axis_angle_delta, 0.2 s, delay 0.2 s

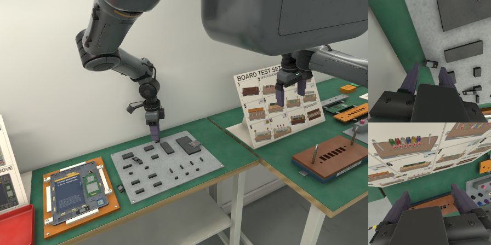R 239 -351 175, 1 -20 -98, -4 -98 20, 94. L 498 129 32, 0 0 -100, -89 47 0, 47. Base. Camera -362 405 587, 78 -38 -49, -46 -89 -6

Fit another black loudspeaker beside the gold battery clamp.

right position: 0.0 0.0 0.0
left position: 0.1 0.2 -2.0; rotation: -0.87 -0.39 -0.31 0.1
base: 0.0 0.0 0.0
